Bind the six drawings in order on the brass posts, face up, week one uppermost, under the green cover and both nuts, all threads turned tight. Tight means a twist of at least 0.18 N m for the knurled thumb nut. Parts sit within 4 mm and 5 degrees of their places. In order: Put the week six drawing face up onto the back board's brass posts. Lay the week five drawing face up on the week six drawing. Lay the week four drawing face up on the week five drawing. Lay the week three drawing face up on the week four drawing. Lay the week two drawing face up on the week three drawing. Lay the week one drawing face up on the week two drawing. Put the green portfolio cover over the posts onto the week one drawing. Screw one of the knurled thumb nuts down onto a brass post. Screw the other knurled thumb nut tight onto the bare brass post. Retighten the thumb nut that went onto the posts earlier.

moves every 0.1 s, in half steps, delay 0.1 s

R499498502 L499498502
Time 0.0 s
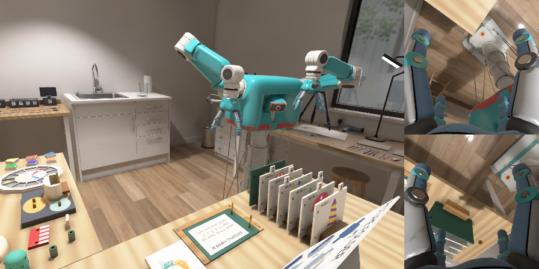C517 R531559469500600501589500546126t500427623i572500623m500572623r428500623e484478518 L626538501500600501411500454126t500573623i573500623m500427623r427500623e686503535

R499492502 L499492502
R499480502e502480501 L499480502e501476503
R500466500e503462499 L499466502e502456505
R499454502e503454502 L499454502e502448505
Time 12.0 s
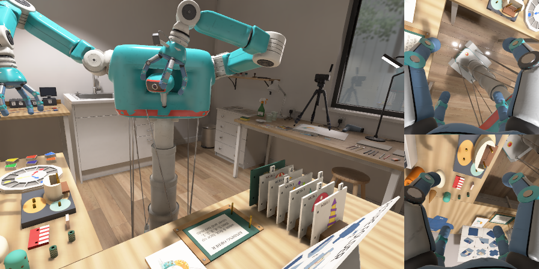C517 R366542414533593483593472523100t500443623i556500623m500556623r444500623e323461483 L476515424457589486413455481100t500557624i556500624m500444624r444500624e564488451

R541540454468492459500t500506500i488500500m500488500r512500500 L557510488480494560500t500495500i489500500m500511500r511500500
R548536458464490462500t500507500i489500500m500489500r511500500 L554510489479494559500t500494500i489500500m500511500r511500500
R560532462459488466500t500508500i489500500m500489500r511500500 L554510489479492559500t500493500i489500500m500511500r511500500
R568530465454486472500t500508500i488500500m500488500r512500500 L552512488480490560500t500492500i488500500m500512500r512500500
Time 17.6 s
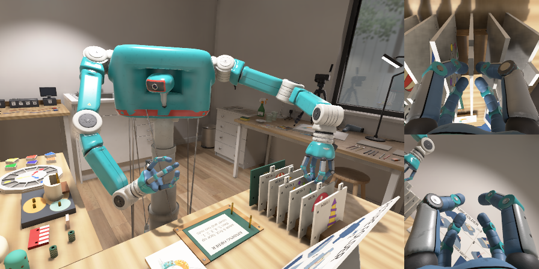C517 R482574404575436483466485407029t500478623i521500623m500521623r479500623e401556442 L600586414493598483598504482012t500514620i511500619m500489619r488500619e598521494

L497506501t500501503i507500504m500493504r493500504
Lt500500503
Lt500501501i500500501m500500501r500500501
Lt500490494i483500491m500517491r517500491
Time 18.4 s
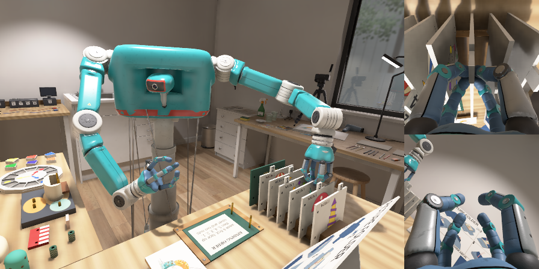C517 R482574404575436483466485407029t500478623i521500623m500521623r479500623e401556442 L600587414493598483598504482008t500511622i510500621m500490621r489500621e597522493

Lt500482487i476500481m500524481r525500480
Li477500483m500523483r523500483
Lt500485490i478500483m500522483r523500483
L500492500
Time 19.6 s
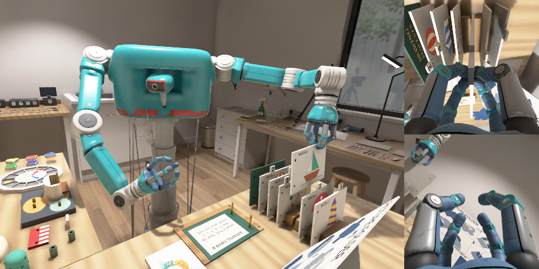C517 R482574404575436483466485407029t500478623i521500623m500521623r479500623e401556442 L594549415493598483599504486005t500509620i509500620m500491620r490500620e601506495

L423428482514470519500
L403460473519458527500
L393486470525450530500
L391502469527448529500e463516438
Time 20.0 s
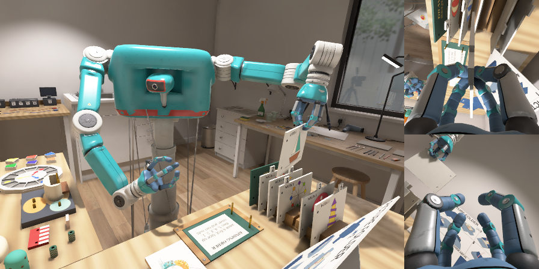C517 R482574404575436483466485407029t500478623i521500623m500521623r479500623e401556442 L574540410479597492596522517005t500509620i509500620m500491620r490500620e596505483

L391508469527448529500e461518442
L391508469526448528500e460526448
L392512467526448528500e461526455
L392512467526448528500
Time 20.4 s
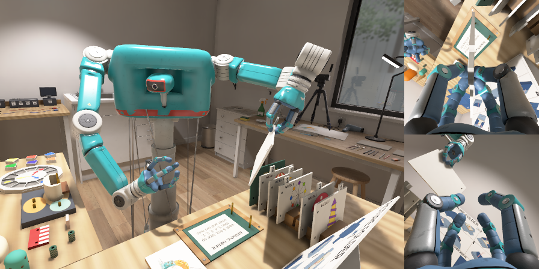C517 R482574404575436483466485407029t500478623i521500623m500521623r479500623e401556442 L553542403462592499578533553005t500509620i509500620m500491620r490500620e589509473

L394512468525448530500
L396514469526448531500
L399518471526454531500
L406518475523460529500
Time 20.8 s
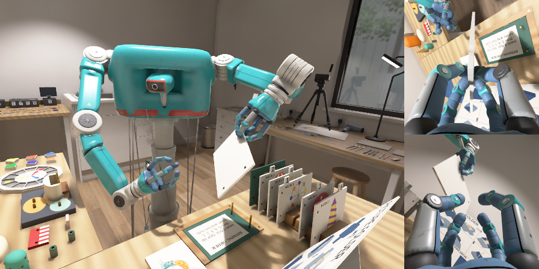C517 R482574404575436483466485407029t500478623i521500623m500521623r479500623e401556441 L529545396442581498543533584005t500509620i509500620m500491620r490500620e580515465

L425520486518470521500
L445518497511482513500
L471510502506492506500
L492502502t500486491m500523483r524500482
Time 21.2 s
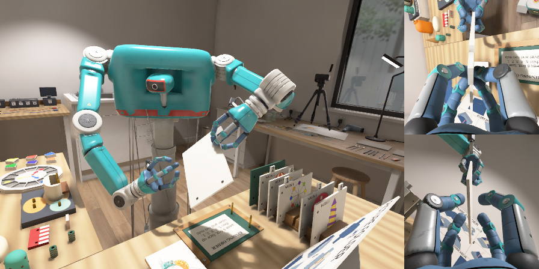C517 R482574404575436483466485407029t500478623i521500623m500521623r479500623e401556441 L513550393431573495522526594005t500509620i509500620m500491620r490500620e573523462

hold
hold
R507490508i499500500m500499500r501500500
R514482512t500501500
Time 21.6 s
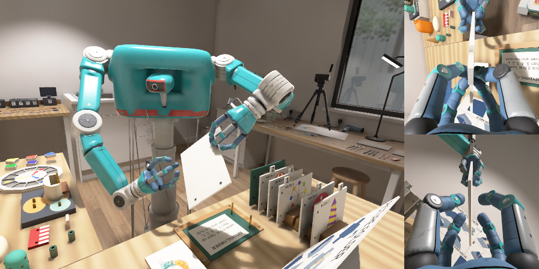C517 R483573404575436483466485407029t500478623i521500623m500521623r479500623e400556441 L513550392431573495522526594005t500509620i509500620m500491620r490500620e573523462

R520474509500498500500
R526470503t500504500i496500500m500496500r504500500
R529470498t500503499i495500498m500495498r505500498
R529472498t500511495i484500492m500484492r516500492
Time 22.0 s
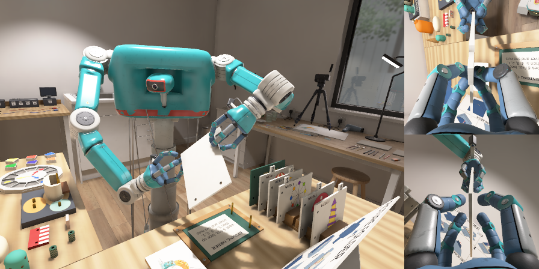C517 R487568405575436483467485407025t500481623i519500623m500519623r481500623e400554439 L513550392431573495522526594005t500509620i509500620m500491620r490500620e573523462

R523478499t500503499i495500498m500495498r505500498 L499496502
R514484499t500510495i486500493m500486493r514500493
R507490499t500497501i503500502m500503502r497500502
Rt500505497i492500496m500492496r508500496
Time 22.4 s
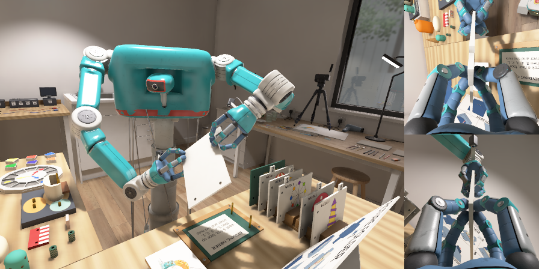C517 R492565404575436483467485407008t500488620i510500619m500510619r489500619e402552438 L514550392431573495522526594005t500509620i509500620m500491620r490500620e573523462

Rt500510494i484500490m500484490r517500489
Rt500515492i479500486m500479486r522500486
Rt500514491i479500484m500478484r523500483
Ri478500484r524500483
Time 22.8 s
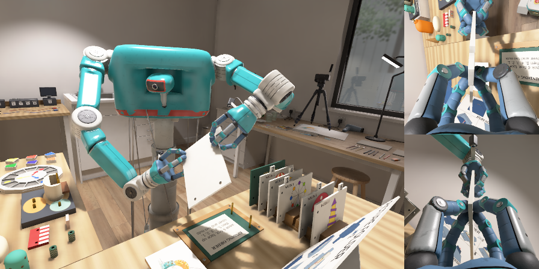C517 R492565404575436483466485407006t500490619i509500619m500509619r490500619e403552438 L514550392431573495522526594005t500509620i509500620m500491620r490500620e573523462

Rm500477483
R502496501500500500500
Rt500514491r523500483 Li479499484m499523482r524499481
hold
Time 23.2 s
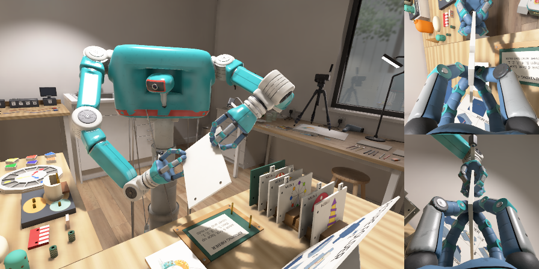C517 R492565404575436483466486407006t500490619i509500619m500509619r490500619e403552438 L514550392431573495522527594005t500509620i509500620m500491620r490500620e573523462

hold
Lt500493496i488500493m500513492r513500492
Lt500501500i499500500m500501500r501500500
Lt500502500i501500500m500499500r499500500
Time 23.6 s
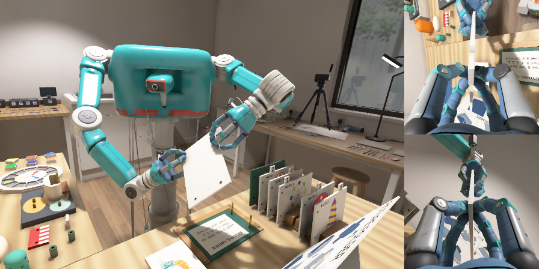C517 R492565404575436483466486407006t500490619i509500619m500509619r490500619e403552438 L514550392431573495522527594006t500510621i509500620m500491620r490500620e573523462

Lt500503500i503500500m500497500r497500500
Lt500503500i504500500m500496500r496500500
Lt500503500
Li503500500m500497500r497500500
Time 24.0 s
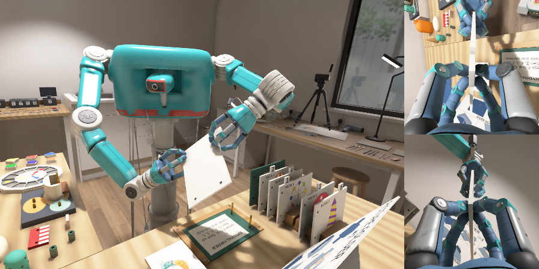C517 R492565404575436483466486407006t500490619i509500619m500509619r490500619e403552438 L513550392431573495522526594013t500514621i513500620m500487621r486500621e573523462

hold
L506490501t500501500
L517478503
L535460503
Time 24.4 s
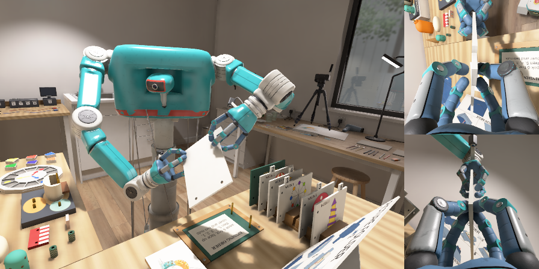C517 R492565404575436483466486407006t500490619i509500619m500509619r490500619e403552438 L514549392431573495522526594016t500515621i514500620m500486620r484500621e573523462

L552442506r501500500
R489502508503500499500e490496494 L552446506497504496500t500499499i499500500
R469510515509500500500e466500495 L536468506495510493500t500500501i500500501m500499501r500500501
R452510521518500501500e436504496 L517494503493518487500t500502502i503500502m500497502r498500502
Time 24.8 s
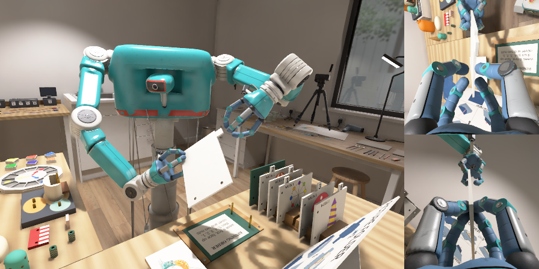C517 R489566405575437481466489407005t500490619i509500619m500509619r490500619e399552437 L525539393433574496526528593016t500515621i514500620m500485621r485500621e578516463

R441504531529502502500 L504512500490526481500t500503502i504500502m500496502r497500502
R444498535543502501500 L496524503489530478500t500503502i504500502r497500502
R452494533554498498500 L495530502490532476500i503500501m500497501r497500501
R468496521561494493500 L493534501490534476500t500502500
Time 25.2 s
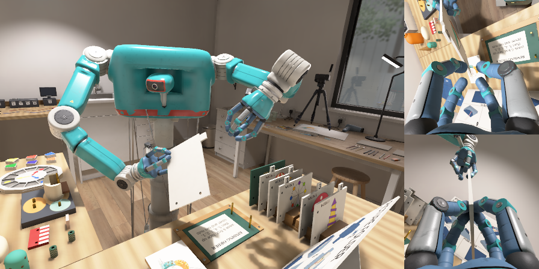C517 R477567411575447461466518408005t500490619i509500619m500509619r490500619e379552438 L526544393446584504550528582023t500518623i518500623m500482622r482500623e574514459

R485502503567492487500 L490536501492534477500t500501500i502500501
R501508489567490482500e486502504 L493536501492536477500
R512512479566488480500e501500498 L496538500492536477500
R517514473566488475500e509502500 L497538501494536478500
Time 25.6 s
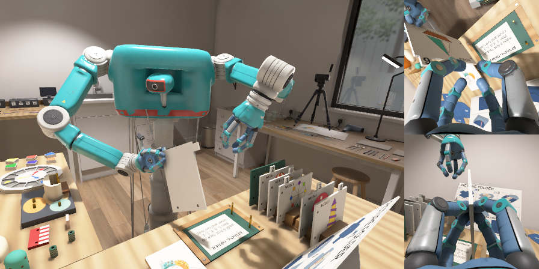C517 R476570409574464444477565428005t500490619i509500619m500509619r490500619e374553440 L524553393464592511574522563025t500519623i520500623m500481623r481500623e567513454

R521516471568490472500e515504502 L499540502494536478500
R525518468567492471500 L499540502494536478500
R527518465564494467500 L502540501497534477500
R528522463565494465500 L502542501498534478500
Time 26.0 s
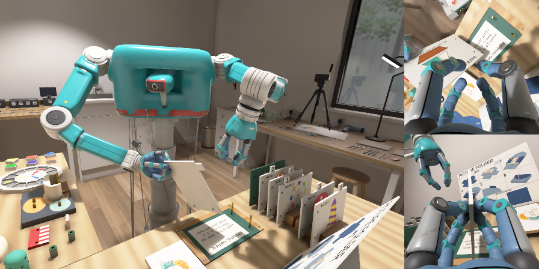C517 R481574402572478435496593463005t500490619i509500619m500509619r490500619e377554440 L525562393481597515590511543025t500520623i520500623m500481623r480500623e563513452

R529524461563496464500 L502542501498536478500
R530528462563500462500 L503540502498536478500
R530534462564502460500 L503538502500534479500
R527542465558502461500 L503536502502530480500
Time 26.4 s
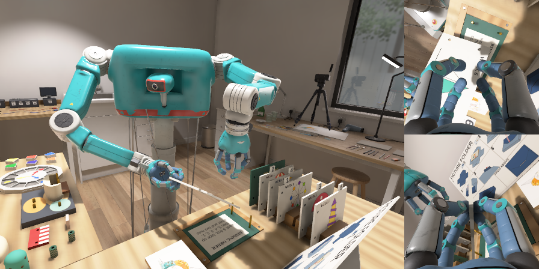C517 R489582392569493428527595517005t500490619i509500619m500509619r490500619e386557442 L526573393504598517599494514025t500520623i520500623m500481623r480500623e555515449

R525550468552504465500 L503532502503526483500
R520550477538504473500 L504526500502522488500
R510544490522504485500 L503522502503520490500
R504530497510502494500 L501514503502514492500
